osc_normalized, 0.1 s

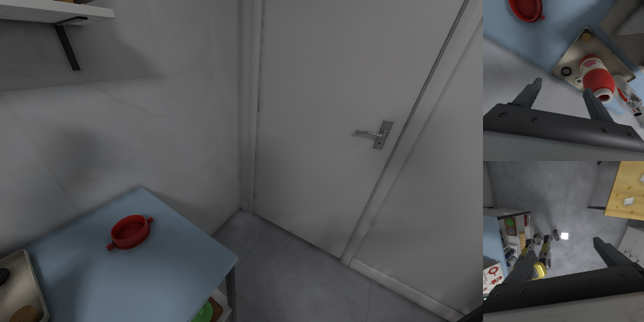R 345 -397 529, 0 0 -100, 0 -100 0, 110. L 229 606 343, -2 26 -97, -100 -5 0, 80. Base. Head 16 31. Camera 126 25 563, 82 24 -52, 28 -96 0

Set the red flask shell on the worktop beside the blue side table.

[0.000, 0.000, 0.000, 0.000, 0.000, 0.000, -1.00, -0.132, 0.074, 0.006, -0.052, -0.004, 0.000, -0.45, 0.000, 0.000, 0.000, 0.000, 0.000]
